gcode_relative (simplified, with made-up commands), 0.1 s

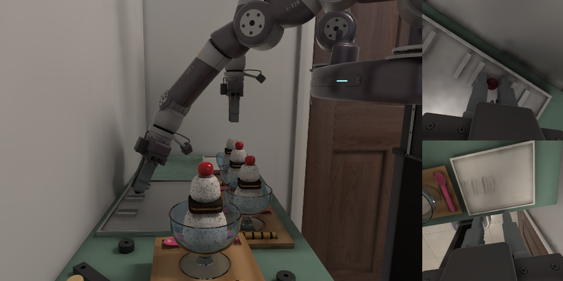R 338 -302 169, 0 0 -100, 0 -100 0, 31. L 603 -25 27, 40 16 -90, 39 -92 0, 18. Base. Camera 448 701 272, -3 -98 -18, -100 3 1

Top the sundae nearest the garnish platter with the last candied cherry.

T1 G91 G1 X-3.4 Y-2.7 Z1.9
T2 G91 G1 X-2.0 Y-0.6 Z5.5 A0.0 B0.0 C0.0 S17.0
